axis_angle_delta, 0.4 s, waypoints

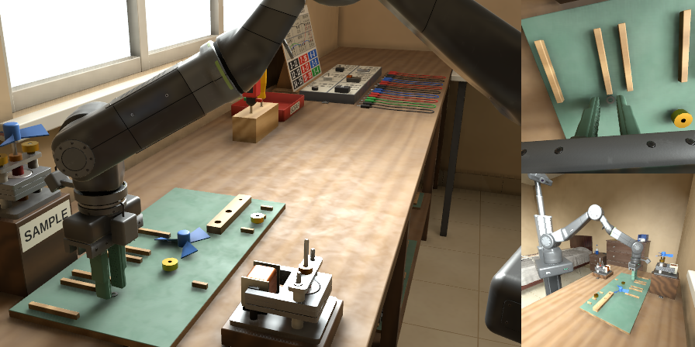R 604 405 32, -1 0 -100, 26 -97 0, 22. Base. Camera -18 809 466, 61 -72 -35, -76 -65 0

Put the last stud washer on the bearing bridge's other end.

position: 0.0 0.0 -0.9; rotation: 0.74 -0.52 0.43 0.1
base: 0.0 0.0 0.0
